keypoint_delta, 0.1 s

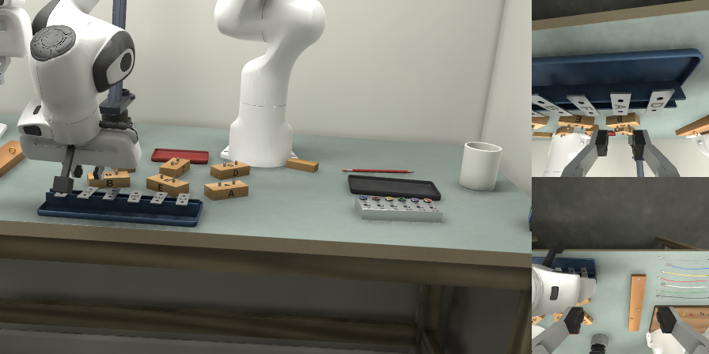R -461 192 1038, 0 100 0, -100 0 -1, 80. L -293 367 1115, 4 87 49, -100 0 9, 26. Camera 438, 2 30 95, 100 -7 0

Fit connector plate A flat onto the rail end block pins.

L500503500
